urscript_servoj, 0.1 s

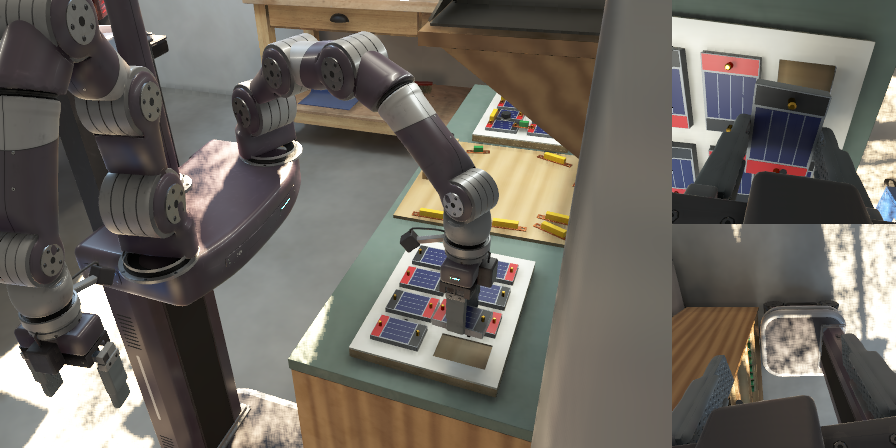R joints 80 -4 25 130 1 29 -1, 102 -423 158, 0 1 -100, -99 -17 0, 94. L joints -26 48 17 62 0 53 21, 523 -38 90, 0 0 -100, -9 -100 0, 55. Torso joints 727. Base. Camera 680 -792 782, -37 75 -56, 91 40 -7
servoj([1.4022, -0.0676, 0.4394, 2.2766, 0.0096, 0.4999, -0.0113]) # right
rq_move(0) # right
servoj([-0.4548, 0.8435, 0.2942, 1.0846, -0.0047, 0.9175, 0.3700]) # left
rq_move(106) # left
set_torso([0.727])
set_base([0.000, 0.000, 0.0000])

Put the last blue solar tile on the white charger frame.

servoj([1.4028, -0.0686, 0.4392, 2.2776, 0.0093, 0.5006, -0.0116]) # right
servoj([-0.4756, 0.9115, 0.2670, 1.0156, -0.0024, 0.9378, 0.4572]) # left
rq_move(147) # left
